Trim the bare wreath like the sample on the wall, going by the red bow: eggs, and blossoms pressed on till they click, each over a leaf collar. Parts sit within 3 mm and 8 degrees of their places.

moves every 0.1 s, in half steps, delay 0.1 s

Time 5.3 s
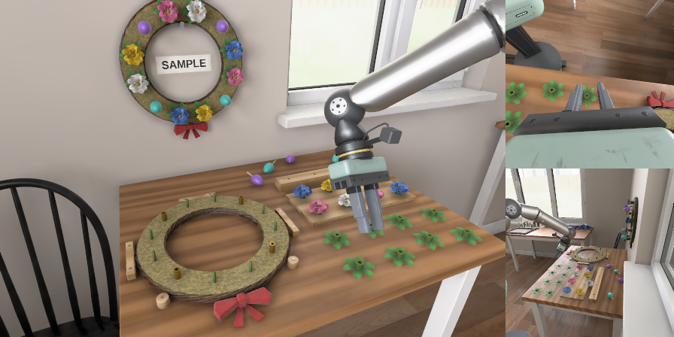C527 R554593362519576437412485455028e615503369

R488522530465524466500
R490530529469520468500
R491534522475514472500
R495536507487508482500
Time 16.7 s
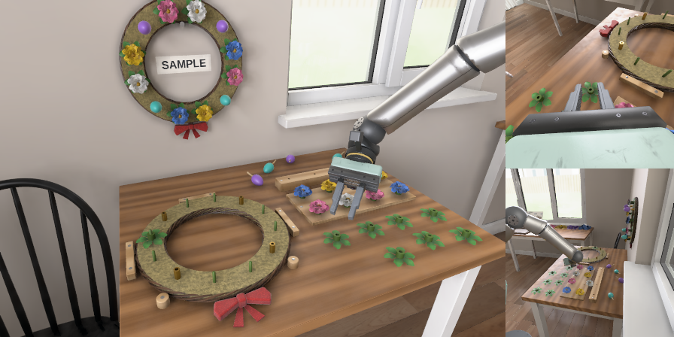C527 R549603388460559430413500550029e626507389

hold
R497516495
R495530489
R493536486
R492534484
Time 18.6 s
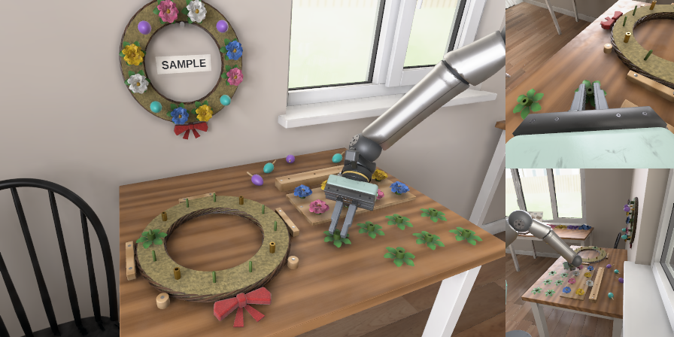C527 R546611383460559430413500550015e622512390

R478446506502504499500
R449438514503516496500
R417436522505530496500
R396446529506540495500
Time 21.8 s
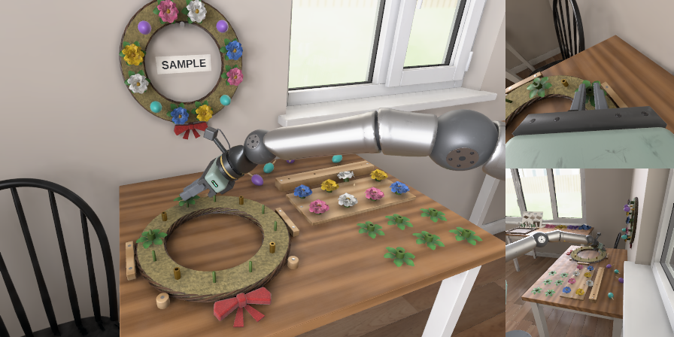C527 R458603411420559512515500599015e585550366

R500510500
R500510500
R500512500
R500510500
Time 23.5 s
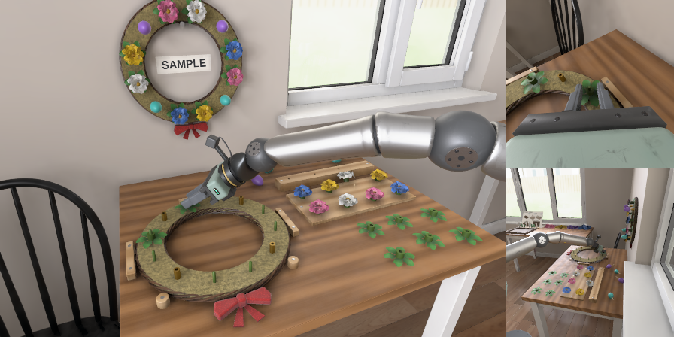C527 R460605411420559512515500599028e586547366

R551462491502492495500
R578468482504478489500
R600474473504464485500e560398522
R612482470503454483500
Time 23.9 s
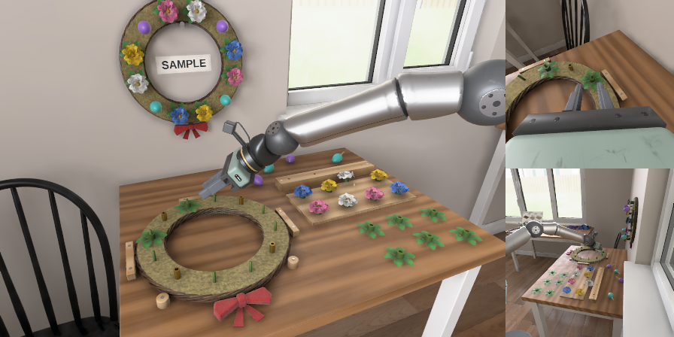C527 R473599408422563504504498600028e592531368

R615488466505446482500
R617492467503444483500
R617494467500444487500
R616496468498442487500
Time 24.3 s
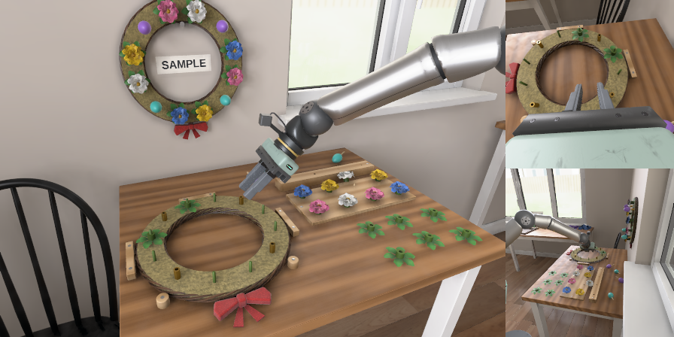C527 R501595399435572475460497592028e609511374

R614498469497442490500
R616498468496442493500
R617500470496442495500
R616502468492442497500
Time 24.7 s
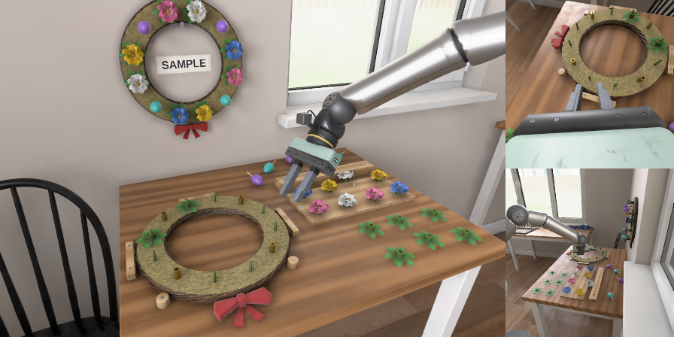C527 R527595392455574450425500567028e618506378

R617502470488442499500
R618502469487442502500
R620504468484444503500
R619508466482446504500
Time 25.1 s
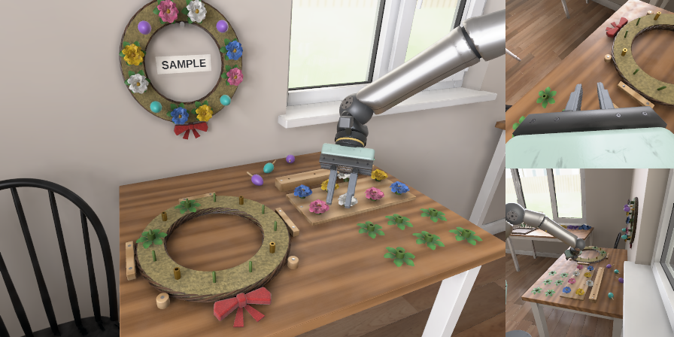C527 R552595384480568429405503530028e624503383

R617512467482450504500
R604518467485462505500
R582524471488476503500
R547530477494486501500
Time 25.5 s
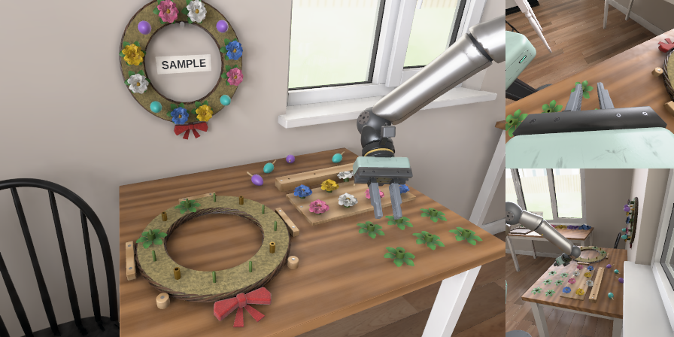C527 R572598377497560420400500504028e628502385

R519530484
R504520489
hold
hold
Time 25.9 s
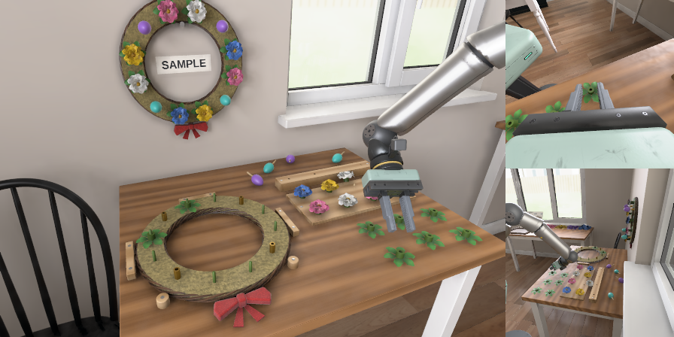C527 R576603374500558419400500500028e628503386

hold
hold
R500516496
R499530489
R499534485
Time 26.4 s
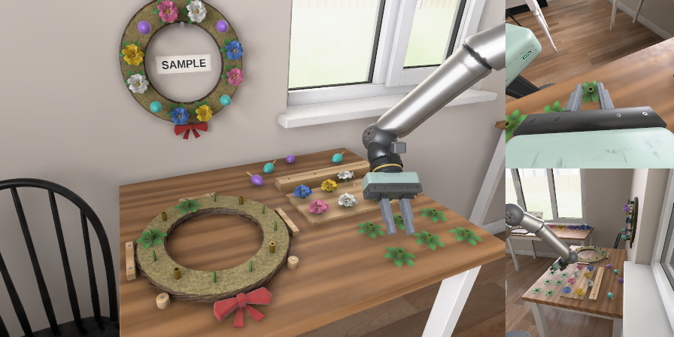C527 R576606373500558419400500500028e626505387

R500534482
R501532484
R501524488
R501512493
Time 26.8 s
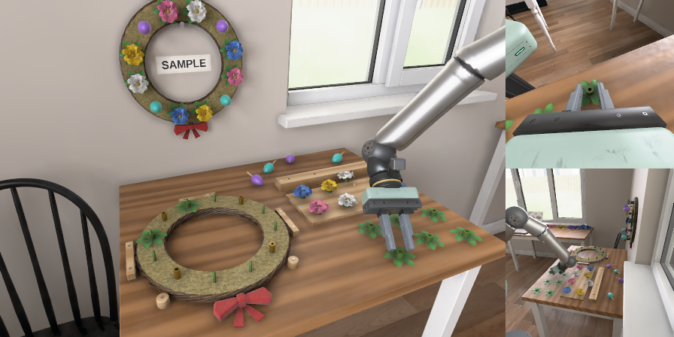C527 R576612370500558419400500500028e624507388

hold
hold
R500500500500500500472
hold
hold
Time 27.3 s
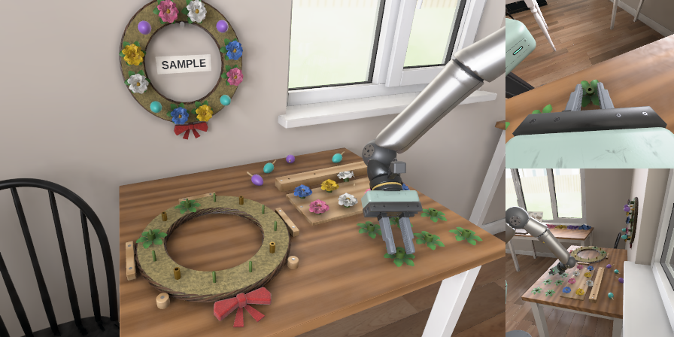C527 R576613369500558419400500500014e624508388

hold
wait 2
R500488500
R498474501
R485460501502502499500
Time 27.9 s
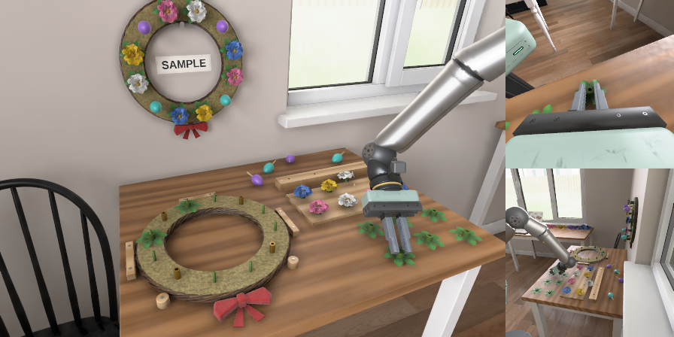C527 R576612369500558419400500500015e625506387

R465454497502508499500
R432456493505518497500
R399460494510528497500
R382468491510536497500
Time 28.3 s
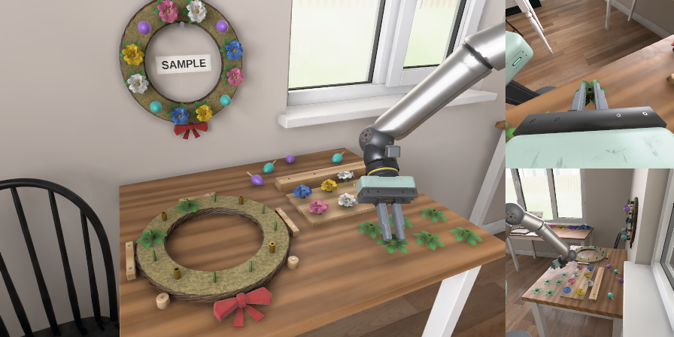C527 R565602369494561421400502509015e624503381

R376474492508542498500
R374482493509544500500
R374486493509544500500
R372488493506546499500
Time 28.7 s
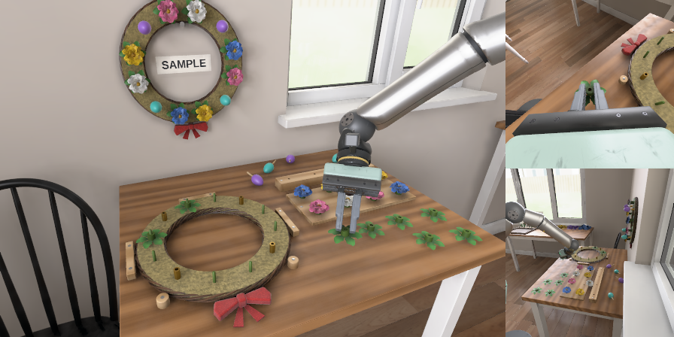C527 R538597367472567431408502539015e618504376

R371492496505548502500
R371494496504548503500
R373494495502546504500
R371496496501546506500
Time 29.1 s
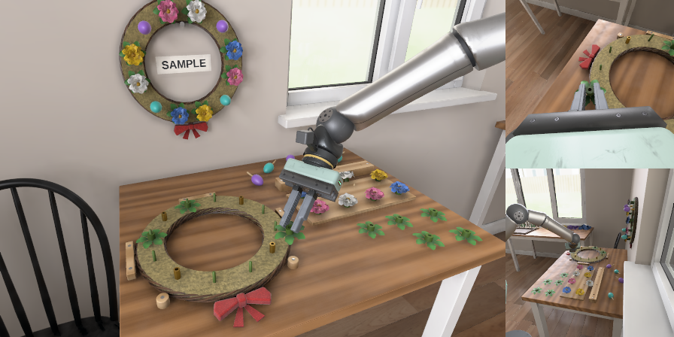C527 R510595366451569446426501568015e610508370

R374498497499546507500
R374500497499546507500
R373502495497544508500
R374504497496542511500
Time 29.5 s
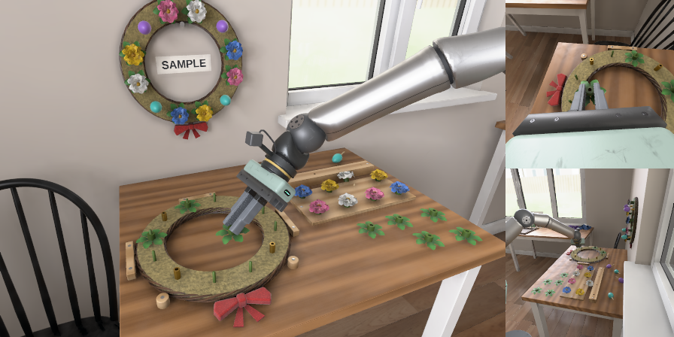C527 R482594365433566465452499588015e598518362

R377508500496540511500
R389512496496534511500
R406518495497524508500
R439524499498514505500
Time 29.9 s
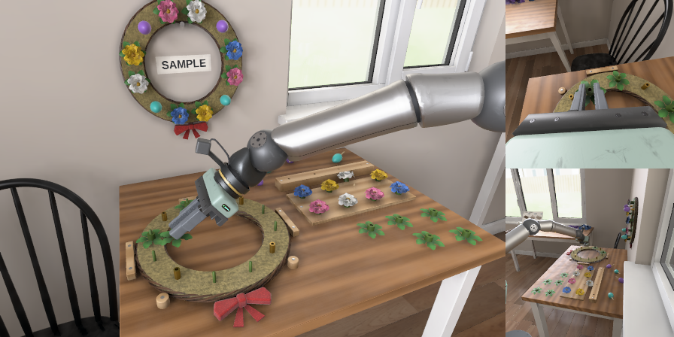C527 R459595364423561480475500597015e588532355

R470528499
R489518501
hold
hold
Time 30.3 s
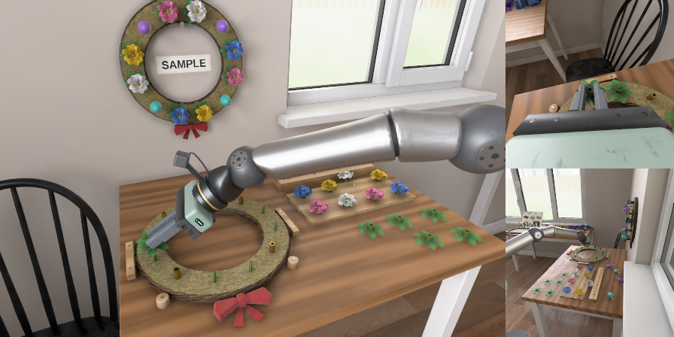C527 R451600364420559484481500598015e583545352

hold
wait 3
R500504500
R500508500
R499510498
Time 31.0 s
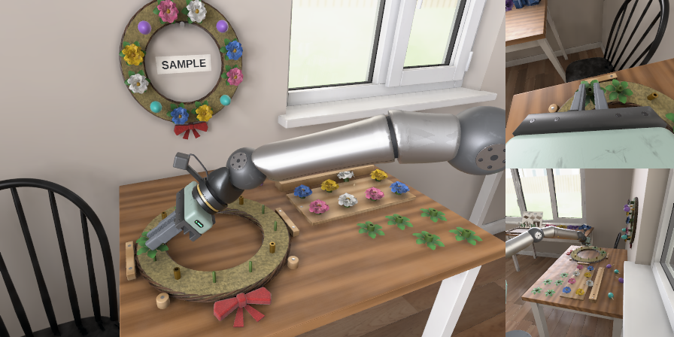C527 R451601364421559484481500598015e583545352

R499510498
R500510500
R501510502
R500510500
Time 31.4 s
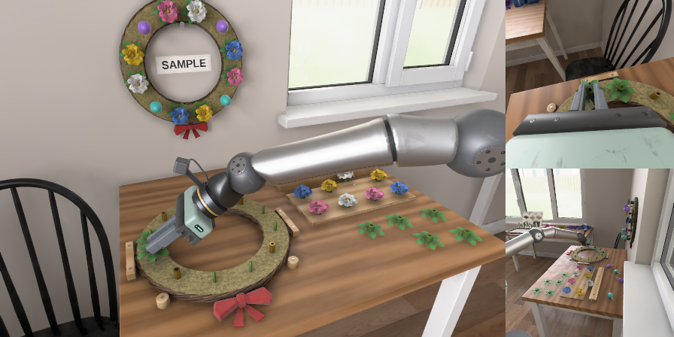C527 R451603364420558484481500598015e583546353

R501514502
R500512500
R501510502
R501510502
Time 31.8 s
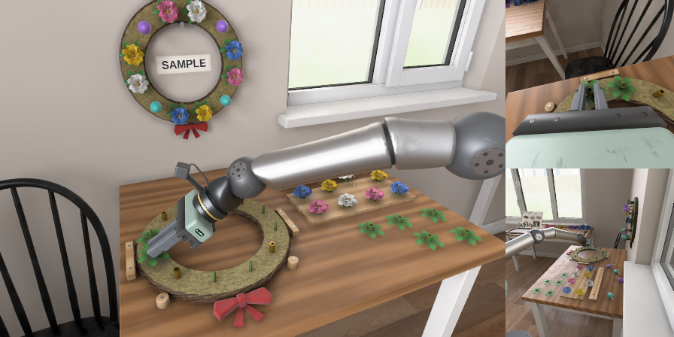C527 R451605364421559484481500598015e582547353

R501510502
R500512500
R500510500
R500508500
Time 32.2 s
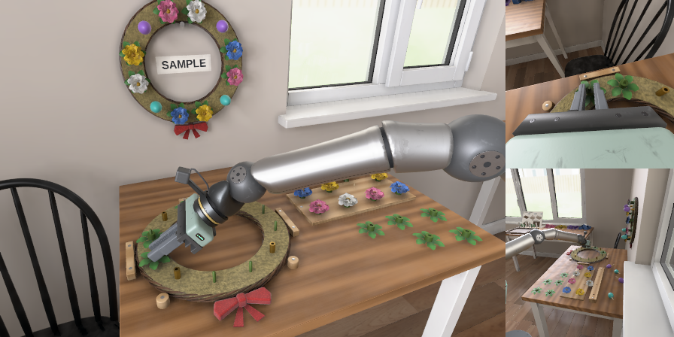C527 R451608364420559484481500598015e582548353

hold
R500500500500500500512
hold
hold
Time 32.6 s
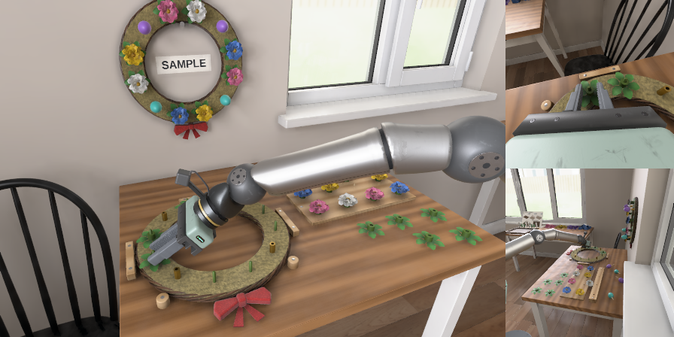C527 R451608364420559484481500598027e582549353

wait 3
R508484503
R520468504502500499500
R537458508505500497500
R554462511511498495500
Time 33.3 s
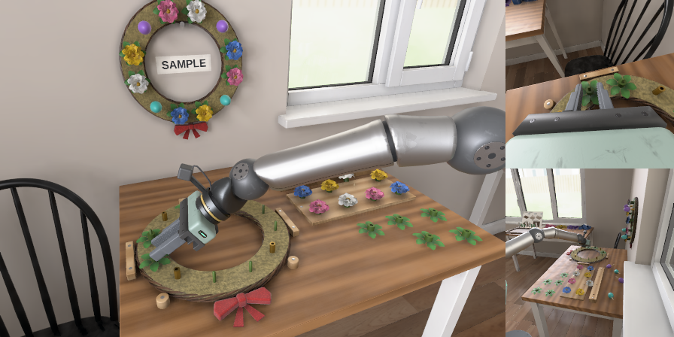C527 R453605364420559485481499598027e584543354

R580468519524496486500
R604478522538492477500
R613484523546490471500
R613490527547488468500
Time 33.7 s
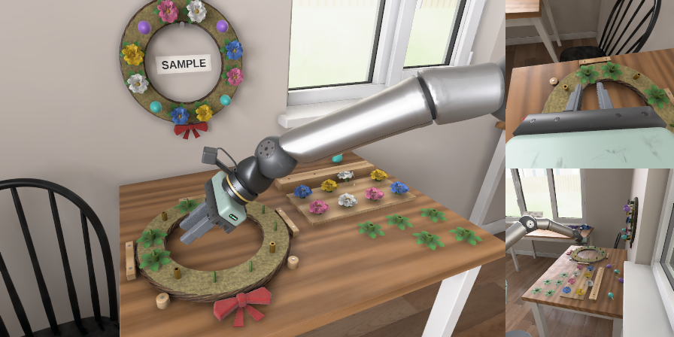C527 R470598367427568493477484596027e593522349

R609494527546486466500
R610496529544486463500
R609498527542484459500
R607498528542484457500
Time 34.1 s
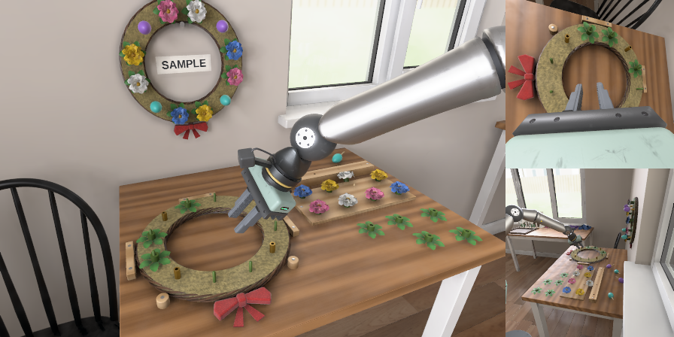C527 R494596373445583513460461583027e602509334

R607498528539482457500
R608500525536482456500
R609500527533482453500
R608500525531482449500
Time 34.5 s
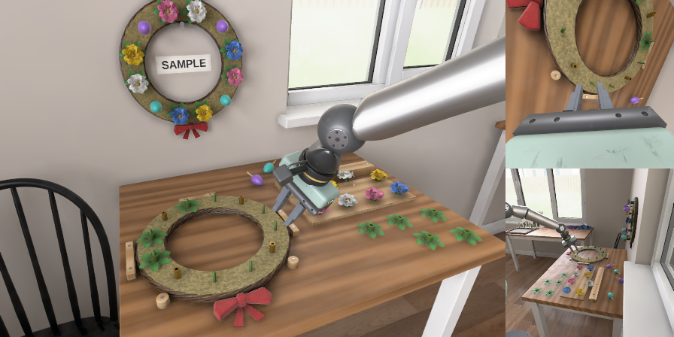C527 R521596379473590534434457562027e609503320

R608500525526482449500
R611502526524482448500
R614504529523482447500
R613506527519484448500
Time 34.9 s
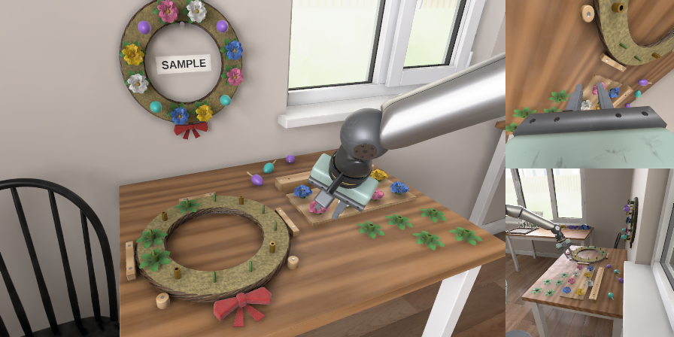C527 R543596384498588547415474546027e612502315

R606512526515488457500
R589516523509492469500
R554524520505496482500
R522528514
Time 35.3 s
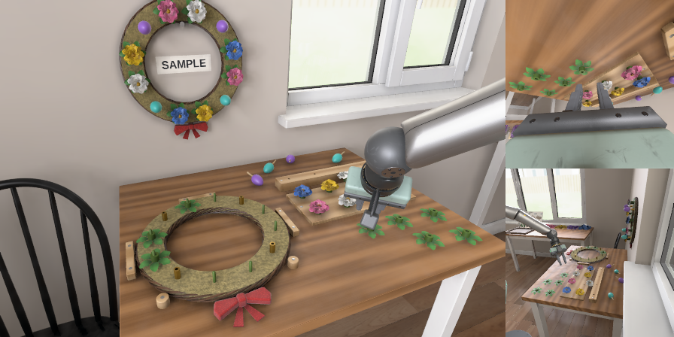C527 R567600390520580556406499535027e614502310

R505520506
hold
hold
hold
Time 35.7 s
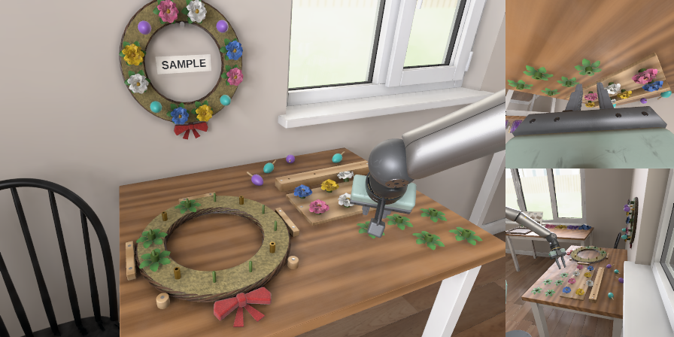C527 R568603391521580557406500535027e612504310

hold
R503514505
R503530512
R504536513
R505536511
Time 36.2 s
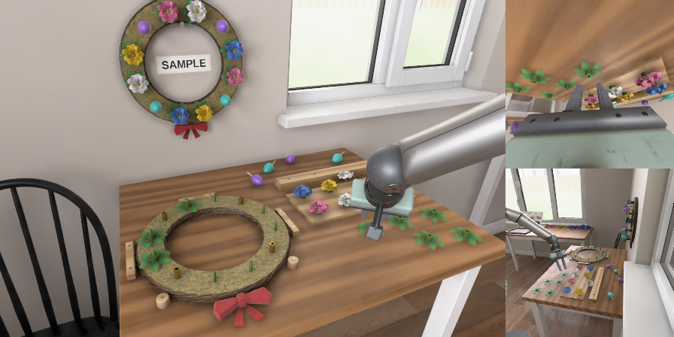C527 R569607393521580557406500535027e610505311

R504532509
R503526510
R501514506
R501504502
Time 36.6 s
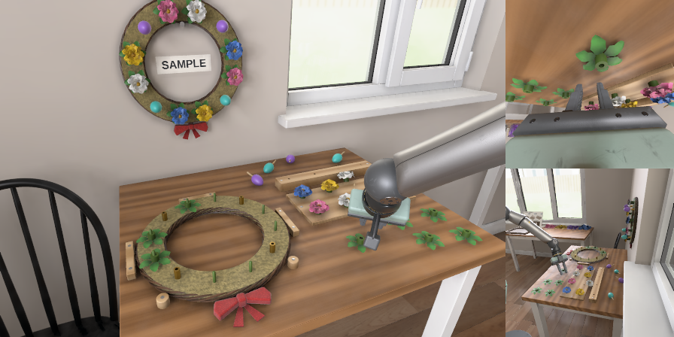C527 R570614395521580557406500535027e606509311

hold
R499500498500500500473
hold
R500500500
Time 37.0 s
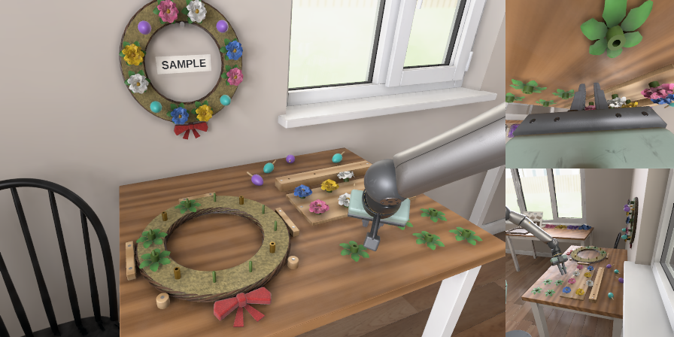C527 R570614395521580557406500535000e606509312

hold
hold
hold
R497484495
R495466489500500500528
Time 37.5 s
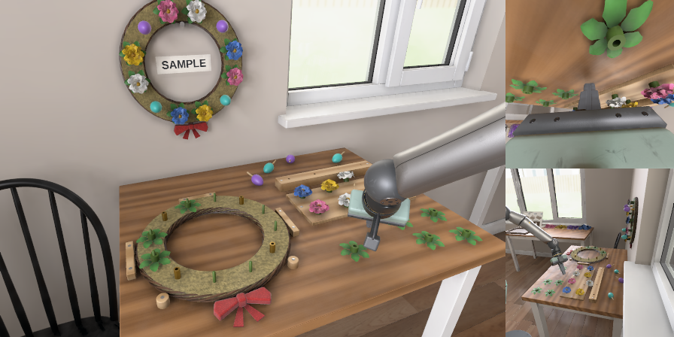C527 R570613395521580557406500535000e606509312

R489452477500496500500
R479450461500492500500
R461450439500484500500
R446456422500476500500
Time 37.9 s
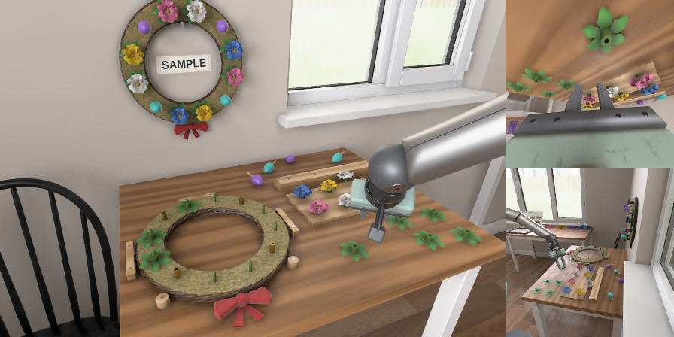C527 R566603388518580557405500530028e612504309

R443476421500474500500
R450500433500476500500
R470522466500484500500
R488530495
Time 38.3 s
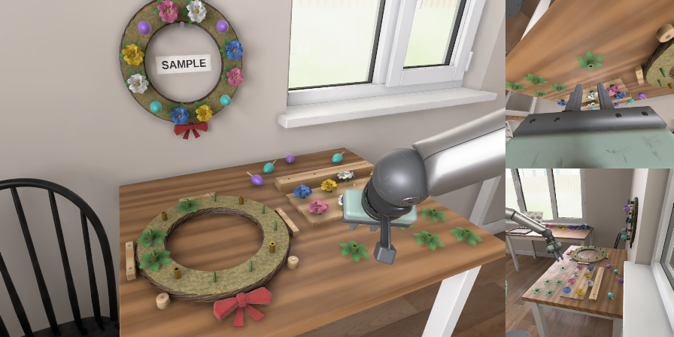C527 R554601372507580560401500512028e617503303

R498522505500500500500
hold
hold
hold
hold
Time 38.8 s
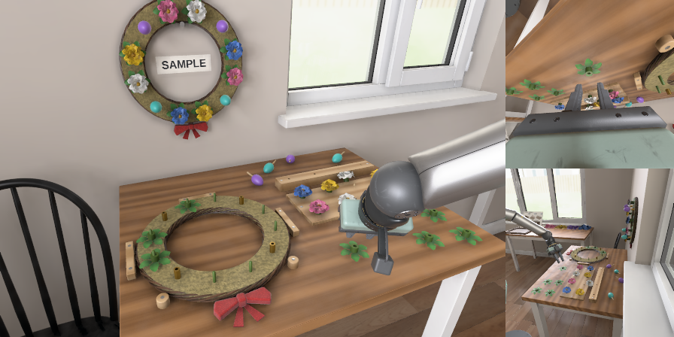C527 R554603373507580560401500512028e615505302

R501514506
R501528511
R502536513
R503536512
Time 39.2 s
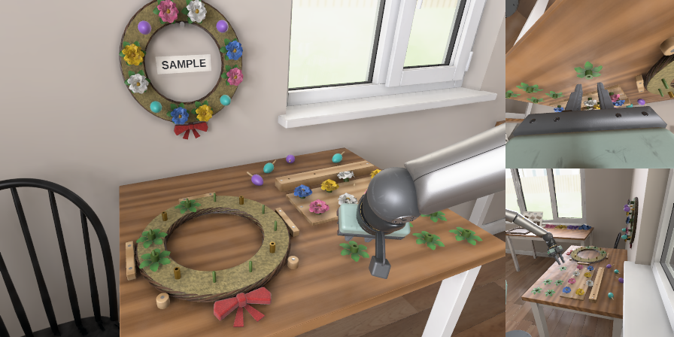C527 R554607374507580560401500512028e613506302

R501532511
R502524508
R500512504
R501504502
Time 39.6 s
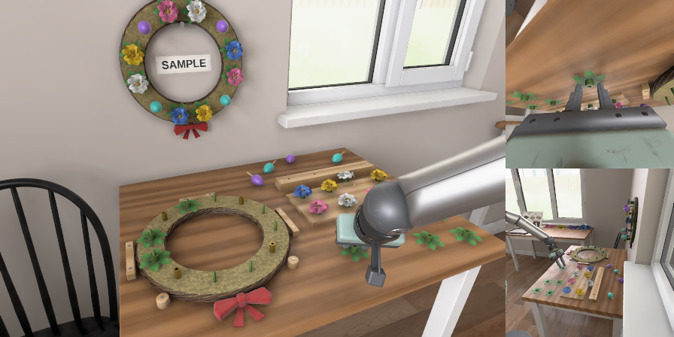C527 R554613377507580560401500512028e609510303

hold
R500500500500500500472
hold
hold
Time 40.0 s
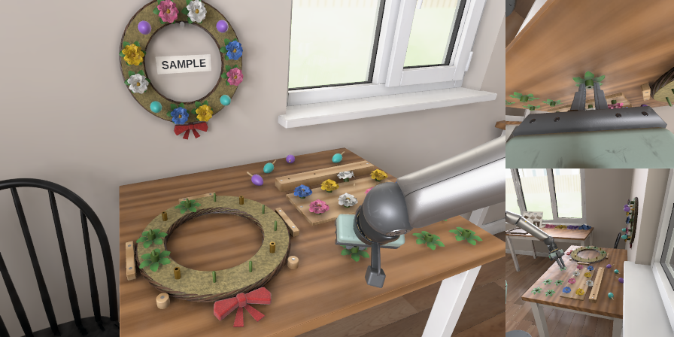C527 R554614377507580560401500512014e609510303

hold
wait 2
R500488500
R498474501
R489462505500498500500
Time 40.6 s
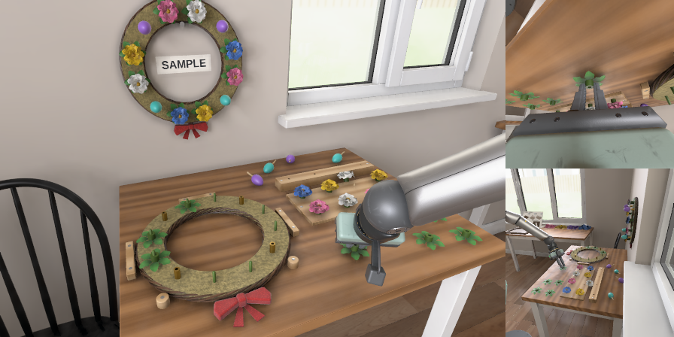C527 R554611377507580560401500512014e610509303

R477454511497494499500
R449454527495482498500
R422456540493468499500
R404464549493460499500
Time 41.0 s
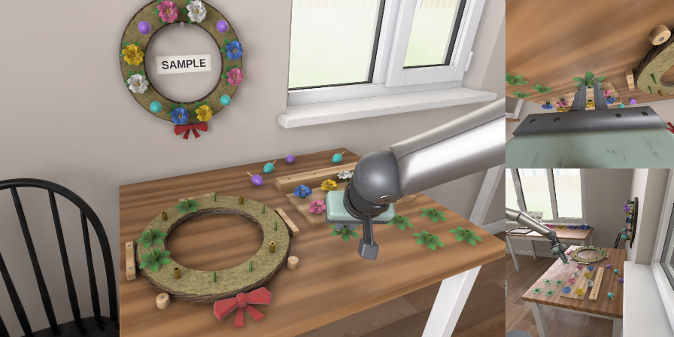C527 R543601382500582558400501498014e610505312

R398470552491454500500
R395480554493450499500
R392484553496448502500
R391488551497448504500
